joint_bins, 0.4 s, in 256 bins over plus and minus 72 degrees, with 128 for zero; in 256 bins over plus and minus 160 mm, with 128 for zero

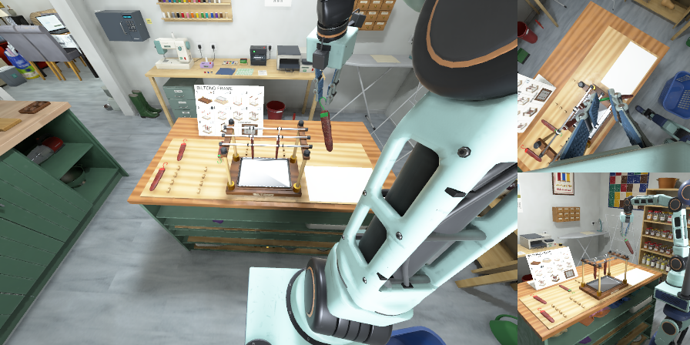R joints 8 8 11 87 -17 70 47, 542 -53 457, 28 -24 -93, -64 -77 0, 23. Torso joints 446. Base. Camera -3 137 718, 65 2 -76, 3 -100 0

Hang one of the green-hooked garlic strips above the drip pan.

111 138 128 112 114 137 194 28 128 128 128 128
